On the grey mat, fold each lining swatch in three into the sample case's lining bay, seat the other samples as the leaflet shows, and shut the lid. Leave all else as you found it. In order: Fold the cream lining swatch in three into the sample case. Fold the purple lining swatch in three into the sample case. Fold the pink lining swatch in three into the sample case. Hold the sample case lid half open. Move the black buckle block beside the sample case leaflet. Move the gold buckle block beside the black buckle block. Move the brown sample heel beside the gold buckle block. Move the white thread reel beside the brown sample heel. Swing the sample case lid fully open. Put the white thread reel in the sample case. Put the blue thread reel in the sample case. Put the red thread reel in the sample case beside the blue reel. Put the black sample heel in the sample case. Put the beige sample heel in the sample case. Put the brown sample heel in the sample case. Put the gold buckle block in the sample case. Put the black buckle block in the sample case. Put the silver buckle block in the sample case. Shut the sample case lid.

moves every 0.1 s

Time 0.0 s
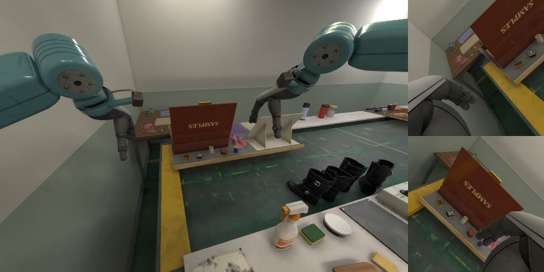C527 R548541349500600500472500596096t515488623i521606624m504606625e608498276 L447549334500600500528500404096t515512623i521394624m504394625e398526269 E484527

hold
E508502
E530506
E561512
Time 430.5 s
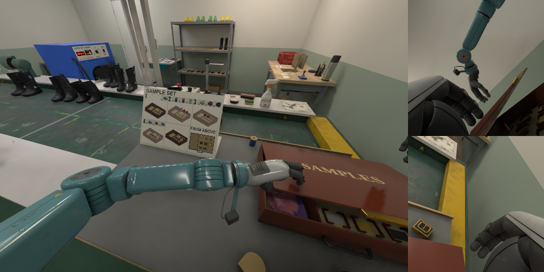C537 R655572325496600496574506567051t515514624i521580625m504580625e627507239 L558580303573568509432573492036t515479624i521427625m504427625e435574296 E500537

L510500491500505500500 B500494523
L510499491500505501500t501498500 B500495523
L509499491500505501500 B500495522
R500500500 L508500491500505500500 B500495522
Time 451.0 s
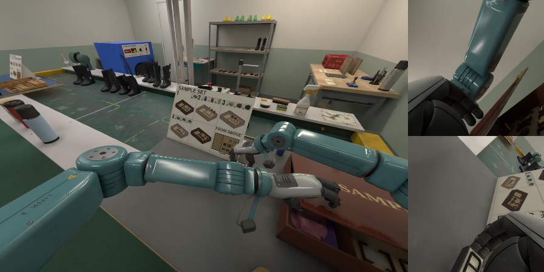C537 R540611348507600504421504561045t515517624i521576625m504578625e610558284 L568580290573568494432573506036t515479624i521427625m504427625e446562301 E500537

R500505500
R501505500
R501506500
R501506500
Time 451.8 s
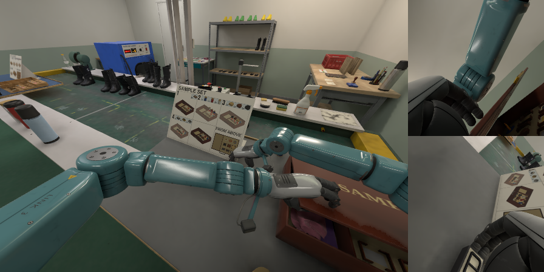C537 R540616348507600503421503561045t515517624i521576625m504578625e609559284 L568581291573568494432573506036t515479624i521427625m504427625e446562301 E500537

R500505500 Lt499498499
hold
hold
R500500500 Lt500499500
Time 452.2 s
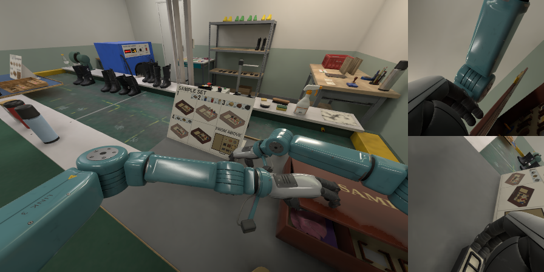C537 R540617348506600504421503561045t515517624i521576625m504578625e609560284 L568581291573568494432573506035t514478624i521427625m504427625e446562301 E500537

hold
hold
Lt501499500
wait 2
Lt501499501
L500500500
Rt500510499i500494500m500497500
Rt500502500i500499500m500499500 Lt500499500
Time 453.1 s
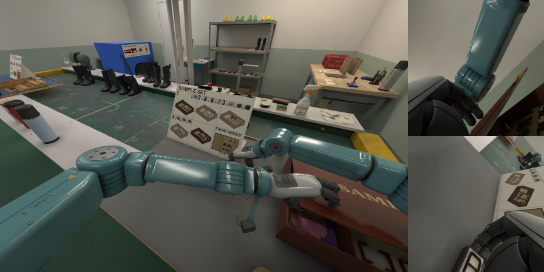C537 R540617348507600504421503561045t515517624i521576625m504578625e609560284 L568581291573568494432573506037t515479625i521427625m504427625e446562301 E500537

Rt500499500i500501500m500501500
Rt500499500i500501500m500502500
Rt500499500i500501500
Ri500501500 Lt500498499
Rt500497500i500503500m500503500
Rm500501500
Ri500503500m500501500 Lt500498500
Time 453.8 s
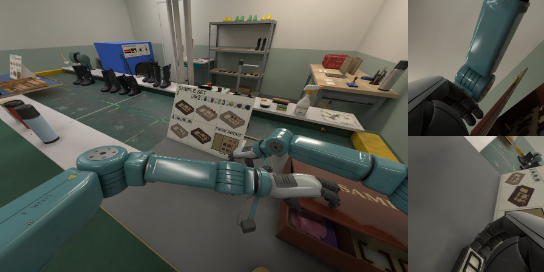C537 R540617348507600503421503561054t515512624i521581626m504581625e609560284 L568581291573568494432573506036t515479624i521427625m504427625e446562301 E500537

hold
Rt500497500i500503500m500503500
hold
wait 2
R500499500
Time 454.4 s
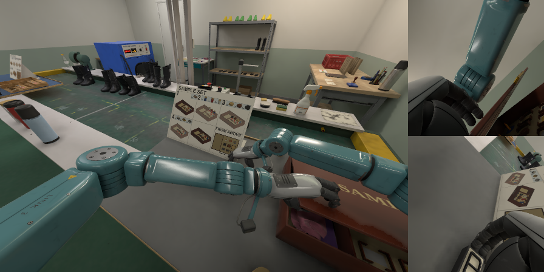C537 R540617348507600503421503561059t515509624i521584626m504584625e609560284 L568581291573568494432573506036t515478624i521427625m504427625e446562301 E500537

R500495499
R500491499 Lt499499500
R500489499
R500488499
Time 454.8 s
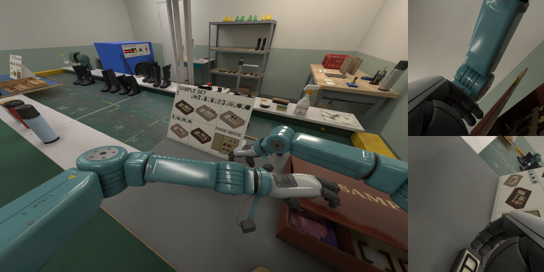C537 R540614347507600503421503561059t515509624i521584626m504584625e610559284 L568581291573568494432573506036t515479624i521427625m504427625e446562301 E500537

R500488499
R500488499
R500487500
R500486500
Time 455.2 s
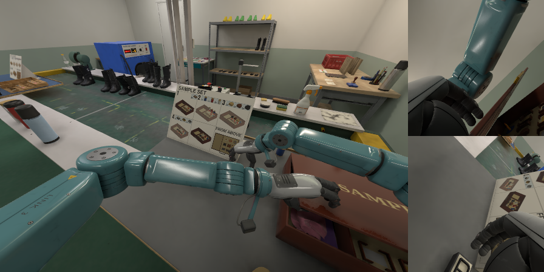C537 R540608347507600504421503561060t515509624i521584626m504584625e610556284 L568581291573568494432573506036t515479624i521427625m504427625e446562301 E500537

R501485499 Lt500499500
R501485499
R501485500
R500487500
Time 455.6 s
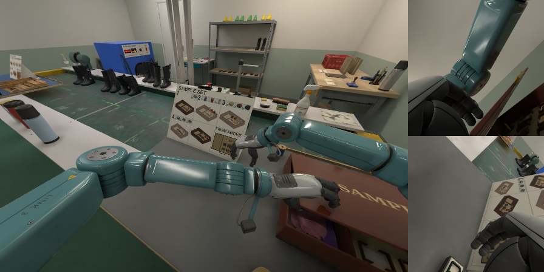C537 R541602347507600504421503561060t515509624i521584626m504584625e611554284 L568581291573568494432573506037t515479624i521427625m504427625e446562301 E500537

R500493499 Lt501498500
hold
hold
R501493501500502500500
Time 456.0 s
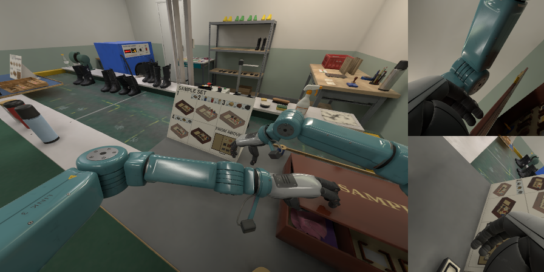C537 R541600347507600503421503561060t515509624i521584626m504584625e611553284 L568581291573568494432573506036t515479624i521427625m504427625e446562301 E500537

R503485502500504499500
R507481503500506499500
R510481505500509499500
R515480507501511499500
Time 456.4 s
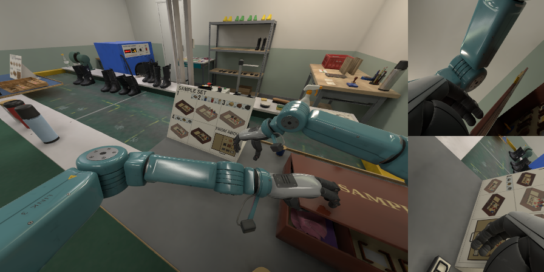C537 R543593348508600503427504568060t515509624i521584626m504584625e612550284 L568581291573568494432573506036t515479624i521427625m504427625e446562301 E500537

R519480508501511499500
R523481510500511498500e505488496
R526483510500511498500e505487496
R526485509500511499500 Lt500498500
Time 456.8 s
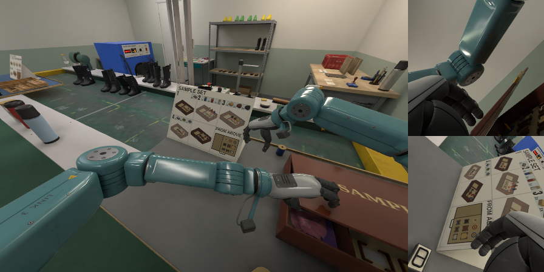C537 R553585352511599502439505579060t515509624i521584626m504584625e614545282 L568581291573568494432573506036t515479624i521427625m504427625e446562301 E500537

R527488507500512499500
R529489506500513498500
R531491504500514498500 Lt499499500
R535491503501515498500
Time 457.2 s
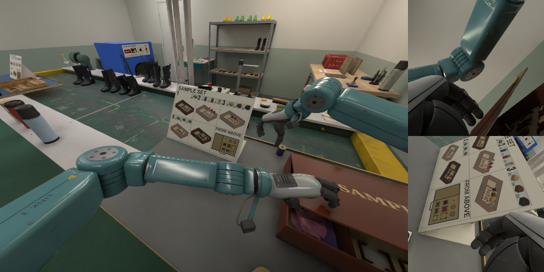C537 R565580355513599500456506589060t515509624i521584626m504584625e617543279 L568581291573568494432573506036t515479625i521427625m504427625e446562301 E500537

R538492502501515498500
R541493500500515498500
R543493499500515498500
R546493498501515498500e512494484
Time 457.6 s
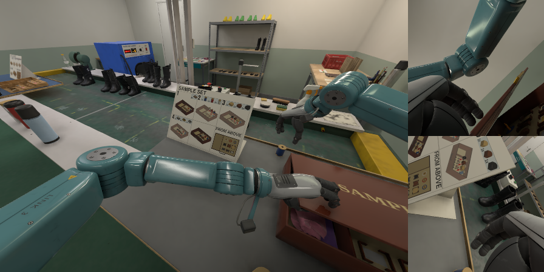C537 R583577355515599497477506597060t515509624i521584626m504584625e622542274 L568581291573568494432573506037t515479625i521427625m504427625e446562301 E500537

R546494497501515498500
R546496495500515499500
R546497494500515499500
R545498493500515498500 Lt500498499
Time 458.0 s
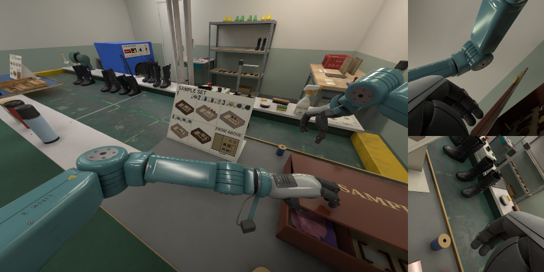C537 R603575353516599494500506600060t515509624i521584626m504584625e626540267 L568581291573568494432573506037t515479625i521427625m504427625e446562300 E500537

R543498491500516498500t500502500
R543500490500516499500t500501500i500499500m500499500
R545502489500516499500t500502500i500498500m500498500 Lt501498500
R547504488500515499500t500505500i500497500m500499500
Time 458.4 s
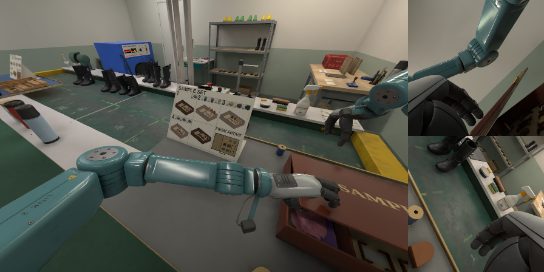C537 R622575348515598491524506597058t515510624i521583626m504583625e629541261 L568581291573568494432573506036t515478624i521427625m504427625e446562301 E500537

R547505486500515500500t500502500i500498500m500498500
R547506485500515500500t500503500i500498500 Lt500499500
R547507485500515499500t500507500i500495500m500496500
R545509486500515499500t500501500i500499500m500499500e504499490
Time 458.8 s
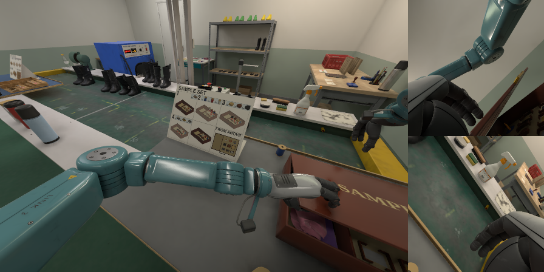C537 R643577342513598487545506589051t515515624i521580626m504581625e632542255 L568581291573568494432573506036t515478624i521427625m504427625e446562301 E500537

R542510486500515500500t500505500i500496500m500498500e503498491
R539509486500515500500t500497500i500501500
R535509487500514499500t500499500i500500499m500498500
R530510489500514499500t500498500i500501500
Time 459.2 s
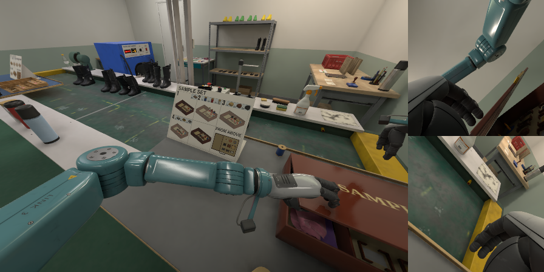C537 R660581336510598485563506577048t515516624i521578625m504579625e633542252 L568581291573568494432573506036t515478624i521427625m504427625e446562301 E500537

R524510490500513500500
R519510491500510500500
R516509492500507499500
R514510492500505499500
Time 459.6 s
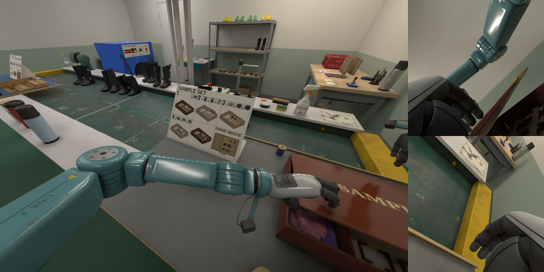C537 R669586332508598483575505566048t515515624i521579626m504578625e633543252 L568581291573568494432573506036t515478624i521427625m504427625e446562301 E500537

R513511493500503500500 Lt499499501
R512511494500503500500
R510512494500503500500
R508512495500503500500 Lt500498500
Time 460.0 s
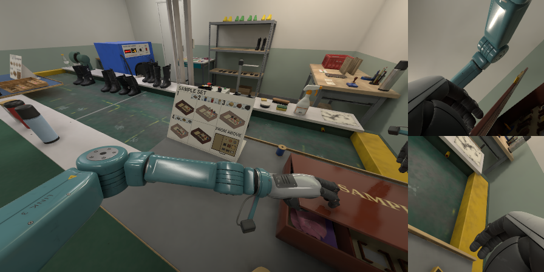C537 R674591329507598483578505562048t515515624i521579626m504578625e633544251 L568581291573568494432573506037t515480625i521427625m504427625e446562301 E500537

R508512495500503500500
R506511496501502500500
R505511496501502500500 Lt500497499
R504511496500502500500
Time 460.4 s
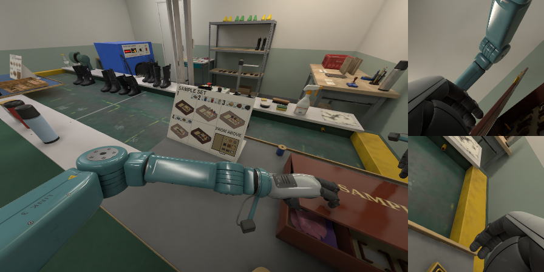C537 R676596327506598483580505559048t515515624i521579626m504578625e634545250 L568581291573568494432573506037t515479625i521427625m504427625e446562301 E500537

R503511496500502500500
R501510497500502500500
R500509498500502500500 Lt500498500
R500506499
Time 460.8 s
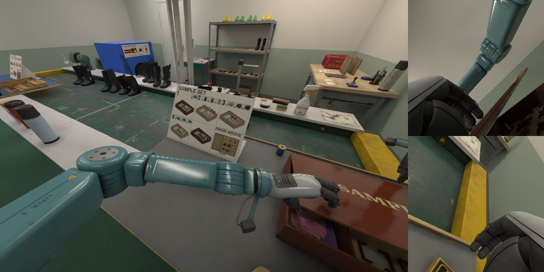C537 R677600326506598483582505557048t515515624i521579626m504578625e634546250 L568581291573568494432573506036t515478624i521427625m504427625e446562301 E500537

hold
Lt501499500
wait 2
R500502500
R500504499
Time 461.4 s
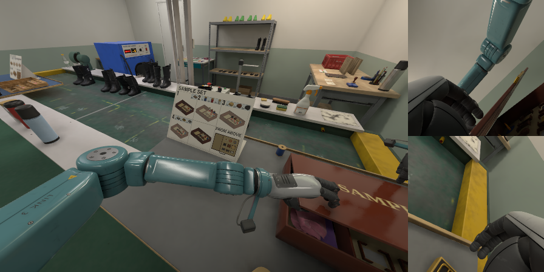C537 R677601326506598483582505557048t515515624i521579626m504578625e634546250 L568581291573568494432573506036t516479624i521427625m504427625e446562301 E500537

R500506499
R500506499
R500506500 Lt500499499
R499506500
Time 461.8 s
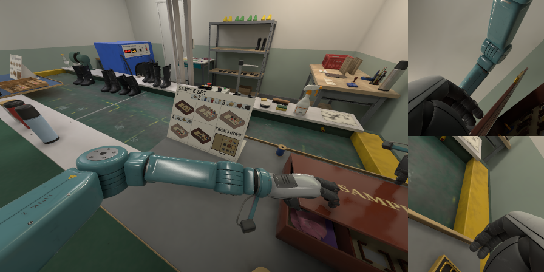C537 R677603326506598483582505557048t515515624i521579626m504578625e634546250 L568581291573568494432573506036t516479624i521427625m504427625e446562301 E500537

R499506499
R500506499 Lt499499500
R500505499
R500505500
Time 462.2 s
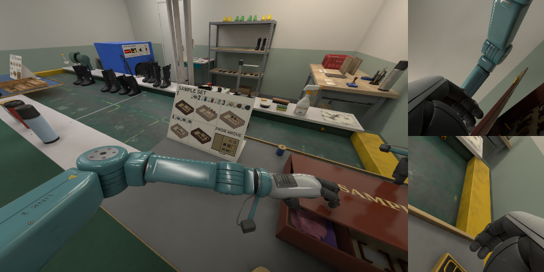C537 R677606325506598483582505557048t515515624i521579626m504578625e634547250 L568581291573568494432573506036t515479624i521427625m504427625e446562301 E500537

R500506500
R500506500
R500506499
R500506499 Lt500498501
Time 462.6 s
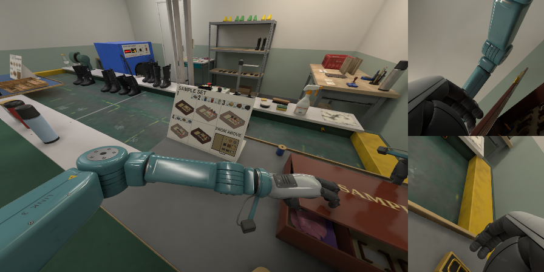C537 R677608325506598483582505557048t515515624i521579626m504578625e634548250 L568581291573568494432573506036t515479624i521427625m504427625e446562301 E500537

R500506499
R500506500
R500506500
R500506499
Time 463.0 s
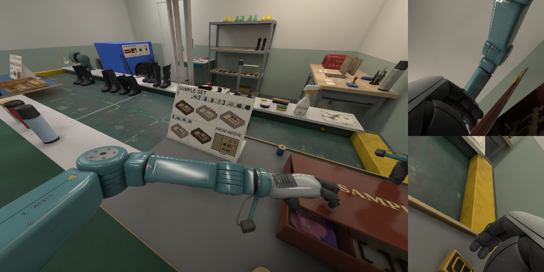C537 R677611325506598483582505557048t515515624i521579626m504578625e633548250 L568581291573568494432573506037t515479625i521427625m504427625e446562301 E500537

R500505499500499500500
R500505500 Lt500497499
R500506500
R499506499
